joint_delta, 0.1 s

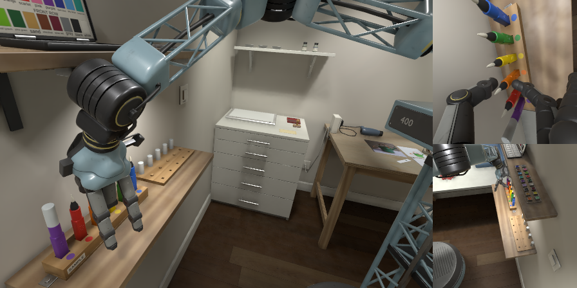R joints 25 73 58 87 80 -62 101, 903 43 117, 37 -27 -89, -73 50 -46, 28, tips 0 -27 176, 30 124 158, 0 25 178, -30 122 160. Torso joints 693. Base. Camera 643 451 443, -3 -91 -41, -100 0 7

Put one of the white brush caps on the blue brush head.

R498499501501501498502499t500500500i500500500r500504497 B500500500
